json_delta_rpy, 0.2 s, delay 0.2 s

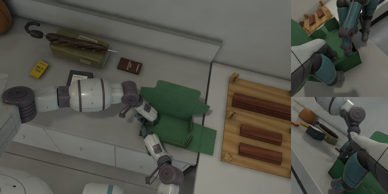R 418 -320 63, 50 23 -83, 75 37 55, 49, tips 22 12 152, 20 109 152, 9 54 93. L 519 -308 31, 2 10 -100, 18 98 10, 4, tips 22 -48 150, 31 -73 154, 6 -74 154. Base. Camera 32 -229 1342, 43 -5 -90, 7 -99 9

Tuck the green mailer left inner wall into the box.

{"right": {"position": {"x": 0.0, "y": -0.2, "z": -3.7}, "grip": 0.33, "index": {"index_x": 0.1, "index_y": -3.6, "index_z": 0.2}}, "left": {"grip": 0.00}}
